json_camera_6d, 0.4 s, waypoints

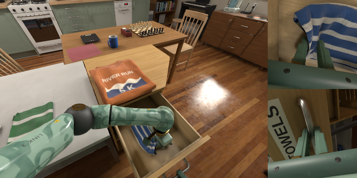R 195 363 459, -41 -35 84, 17 88 45, 12. L 118 268 545, 4 76 65, -45 -56 69, 20. Base. Head 0 46. Camera 1217, 0 -70 -72
{"right": {"position": [0.195, 0.363, 0.459], "rotation": [0.894, -0.329, 0.303, 0.169, 0.877, 0.451], "gripper": 0.012}, "left": {"position": [0.118, 0.268, 0.545], "rotation": [-0.890, 0.321, -0.324, -0.454, -0.565, 0.689], "gripper": 0.020}, "base": [0.000, 0.000, 0.000], "head": [0.000, 0.800]}

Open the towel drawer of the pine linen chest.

{"right": {"position": [0.194, 0.361, 0.460], "rotation": [0.895, -0.327, 0.304, 0.165, 0.875, 0.456], "gripper": 0.006}, "left": {"position": [0.118, 0.268, 0.545], "rotation": [-0.890, 0.323, -0.322, -0.454, -0.556, 0.697], "gripper": 0.030}, "base": [0.000, 0.000, 0.000], "head": [0.001, 0.800]}
